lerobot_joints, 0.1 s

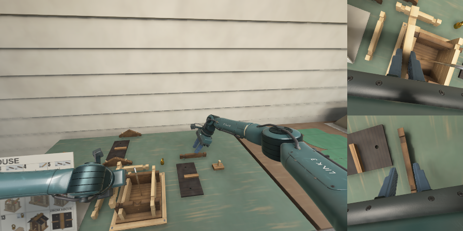R joints 79 26 -103 43 -61 66 -81, 611 -205 79, 0 38 -93, 100 -1 0, 32. L joints 84 51 -104 134 -136 82 97, 405 180 159, 49 6 -87, 12 -99 0, 13. Torso joints 499. Base. Head -7 30. Camera 119 -11 603, 86 -10 -50, -12 -99 0
{"right_j1.pos": 79.3, "right_j2.pos": 25.8, "right_j3.pos": -102.6, "right_j4.pos": 42.5, "right_j5.pos": -60.6, "right_j6.pos": 66.3, "right_j7.pos": -80.9, "right_grip.pos": 29, "left_j1.pos": 84.2, "left_j2.pos": 51.1, "left_j3.pos": -103.7, "left_j4.pos": 134.3, "left_j5.pos": -135.5, "left_j6.pos": 82.2, "left_j7.pos": 96.7, "left_grip.pos": 12, "t1.pos": 499.1, "forward.pos": 0.0, "left.pos": 0.0, "turn_left.pos": 0.0, "pan.pos": -6.8, "tilt.pos": 29.7}

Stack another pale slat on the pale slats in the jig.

{"right_j1.pos": 79.3, "right_j2.pos": 25.9, "right_j3.pos": -102.6, "right_j4.pos": 42.6, "right_j5.pos": -60.6, "right_j6.pos": 66.4, "right_j7.pos": -81.0, "right_grip.pos": 29, "left_j1.pos": 80.9, "left_j2.pos": 49.5, "left_j3.pos": -105.9, "left_j4.pos": 131.1, "left_j5.pos": -140.3, "left_j6.pos": 76.6, "left_j7.pos": 92.1, "left_grip.pos": 0, "t1.pos": 499.3, "forward.pos": 0.0, "left.pos": -0.1, "turn_left.pos": 0.0, "pan.pos": -6.8, "tilt.pos": 29.7}
